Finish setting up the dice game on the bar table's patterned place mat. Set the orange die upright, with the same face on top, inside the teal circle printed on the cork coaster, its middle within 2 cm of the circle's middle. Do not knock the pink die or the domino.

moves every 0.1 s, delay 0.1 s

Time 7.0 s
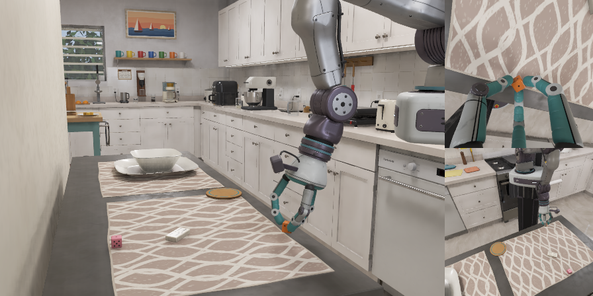C509 R527562429466594492486503599018t500483623i513507622m487508622e540452432

R499494505
hold
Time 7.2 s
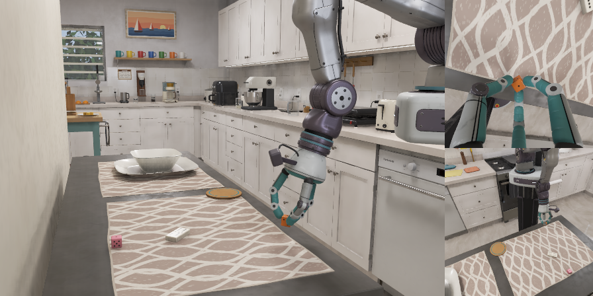C509 R527560429466594492487503599018t500483623i513507622m487508622e540450433

Ri496498498
hold
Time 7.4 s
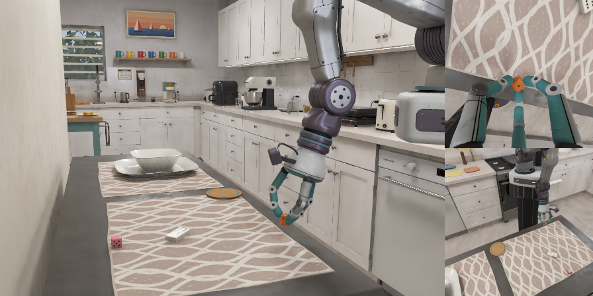C509 R526560429466594492487503599018t500483623i513507622m487508622e540450433

R499499506500502500500t500504498
R494495513500504500500m505497497
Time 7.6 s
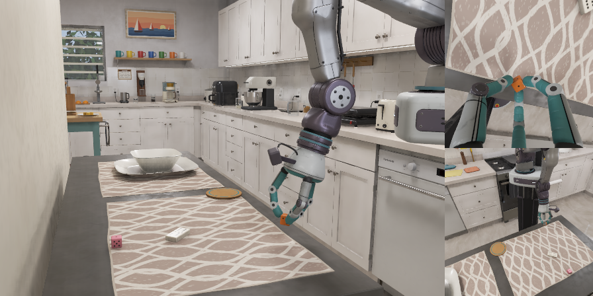C509 R526560430466594493487503599018t500483623i512507622m487508622e540450433

R488492522500507500500
R482490531500511500500
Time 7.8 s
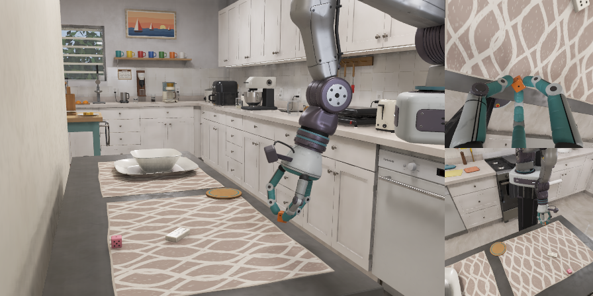C509 R524559434466594494492503600017t500483622i512507622m487508622e540448437

R478491538500513500500
R476492543500514501500
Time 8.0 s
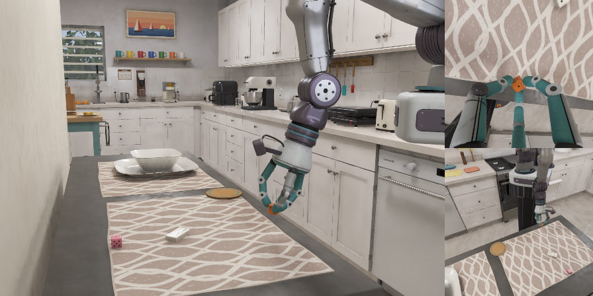C509 R519557441466594497501503600017t500483622i512507622m487508622e540446443

R475493547500514501500
R476495549500514500500
